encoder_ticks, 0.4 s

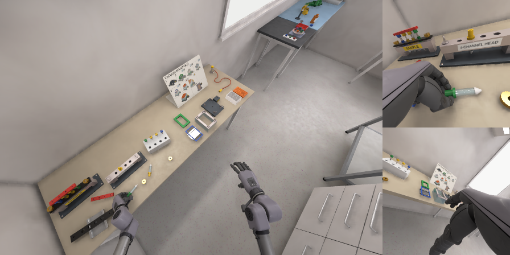R joints -38 9 127 22 -33 -18, 325 -255 208, 33 9 -94, 91 25 34, 96, tips 15 -12 123, 26 105 124, 5 106 125, -16 106 122, -40 102 103. L joints -32 11 79 -45 -33 123, 225 416 18, 29 -12 -95, -29 -96 3, 15, tips 15 -31 124, 22 -61 125, 5 -61 125, -11 -40 66, -27 -37 60. Torso joints 723. Base. Head 0 62. Camera 224 0 968, 47 0 -88, 0 -100 0
1620,2152,3490,2299,1672,1845,96,15,-12,123,26,105,124,5,106,125,-16,106,122,-40,102,103,1679,2178,2951,1533,1676,3452,15,15,-31,124,22,-61,125,5,-61,125,-11,-40,66,-27,-37,60,723,0,0,2048,2047,2752

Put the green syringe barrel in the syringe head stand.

1620,2153,3491,2299,1672,1846,96,15,-12,123,26,105,124,5,106,125,-16,106,122,-40,102,103,1679,2177,2950,1534,1678,3452,0,15,-38,123,21,-56,125,5,-58,124,-11,-40,65,-27,-37,59,723,0,0,2048,2047,2753
